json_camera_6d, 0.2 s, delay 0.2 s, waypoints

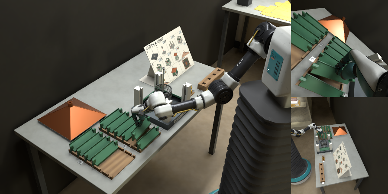R -38 142 1743, -1 81 58, -79 -36 49, 0, tips 14 38 125, 23 49 125, 6 53 125, -10 40 62, -21 40 55. Base. Camera 1222, 1 -81 -58
{"arm": {"position": [-0.038, 0.142, 1.743], "rotation": [-0.610, 0.454, -0.650, -0.792, -0.364, 0.490], "gripper": 0.000, "thumb": [0.014, 0.038, 0.125], "index": [0.023, 0.049, 0.125], "middle": [0.006, 0.053, 0.125], "ring": [-0.010, 0.040, 0.062], "little": [-0.021, 0.040, 0.055]}, "base": [0.000, 0.000, 0.000]}

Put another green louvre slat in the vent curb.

{"arm": {"position": [-0.039, 0.139, 1.741], "rotation": [-0.603, 0.461, -0.651, -0.798, -0.356, 0.487], "gripper": 0.000, "thumb": [0.017, 0.052, 0.120], "index": [0.023, 0.048, 0.124], "middle": [0.006, 0.047, 0.122], "ring": [-0.010, 0.040, 0.058], "little": [-0.021, 0.040, 0.053]}, "base": [0.000, 0.000, 0.000]}
